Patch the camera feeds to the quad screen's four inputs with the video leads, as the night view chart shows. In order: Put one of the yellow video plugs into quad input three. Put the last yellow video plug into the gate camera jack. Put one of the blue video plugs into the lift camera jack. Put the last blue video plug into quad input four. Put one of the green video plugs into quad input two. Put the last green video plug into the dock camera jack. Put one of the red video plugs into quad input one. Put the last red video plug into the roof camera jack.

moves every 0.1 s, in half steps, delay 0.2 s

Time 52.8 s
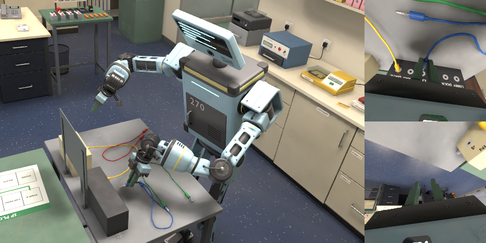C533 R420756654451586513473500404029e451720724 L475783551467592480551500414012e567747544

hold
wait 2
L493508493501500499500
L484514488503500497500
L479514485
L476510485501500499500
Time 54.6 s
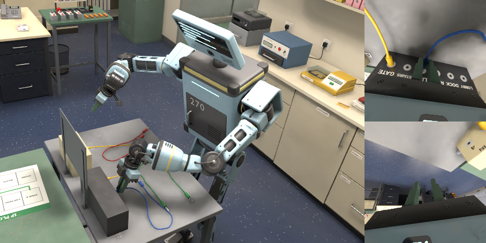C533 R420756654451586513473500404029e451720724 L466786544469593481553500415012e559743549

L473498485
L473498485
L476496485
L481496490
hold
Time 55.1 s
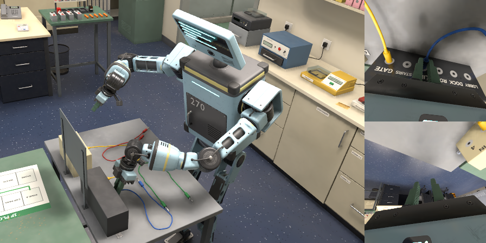C533 R420756654451586513473500404029e451720724 L461787542471594481553500415012e554739551

hold
L493496496e507498490
L499496501
L500496503
hold
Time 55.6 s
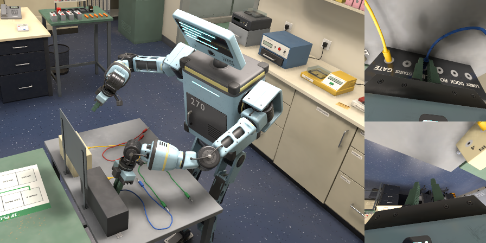C533 R420756654451586513473500404029e451720724 L462787542471594481553500415012e555739550

hold
L500496503501502501514
hold
L500498500499500501500
L501502499
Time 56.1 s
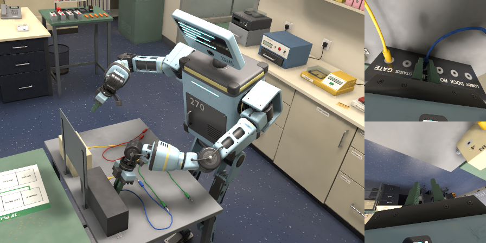C533 R420756654451586513473500404029e451720724 L461786542469593481553501415025e556739550

R501500496500502500500 L501498499
R512504476500504497500 L506482503
R524508449499508496500e482524444 L510464504
R534510427497510494500e476514421 L516452504
R541512414498512493500e473502410 L526448502500496500500
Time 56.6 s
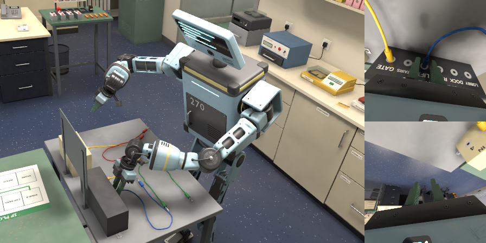C533 R422757651453587514471500404029e449723717 L462783543469593481553500415026e557739548

R545512410497514492500e474492403 L541454492500490500500
R545512407496514493500e480484403 L558468481500482500500
R544512409496514493500e487478404 L573478468499476501500
R544512409496514493500e493472407 L580482460497474503500
R545514407496514493500e497468405 L584490459499472501500
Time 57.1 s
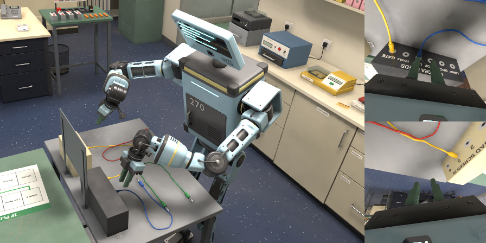C533 R434760627461591517460500409029e443720691 L473772540470593477561500421026e566740540

R544512406494512494500e504464407 L584488459499470501500
R544512409493512493500e510460409 L584486459499472501500
R545512410493514493500e517462411 L584484459496472501500
R551514416496514496500e525482410 L586488460497470500500
R559512421497514500500e532498412 L584486459499470501500
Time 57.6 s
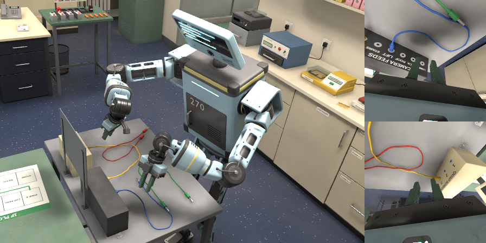C533 R447764602471594518448500415029e445710665 L497768529475591468580501440026e584744532

R569514428499516501500e538494414 L586488460497472500500e563498478
R575514434500516503500e542494416 L586486460496472501500e569476469
R575512436500516503500e551502418 L584484459496472501500e574454460
R577514438501516504500 L586486460497472500503e576444462
R578514436501516504500 L586486460497472500500e573454473
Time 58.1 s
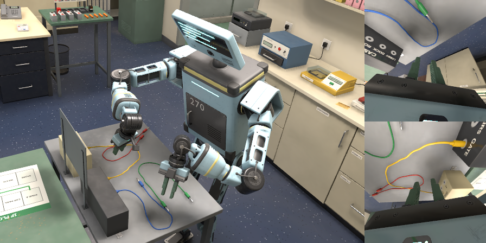C533 R465768581474594522435500424029e457710641 L520764518484590459593500464026e603740524

R578514436500514503500 L586486460497472500500e573458482
R575516439500514503500 L587486462497472500500e572462489
R571516444500516503500 L587486462497470500500e569472497
R556526459501516501500 L586488463497470500500e565478502
R535534475500514500500 L586486460497472500500
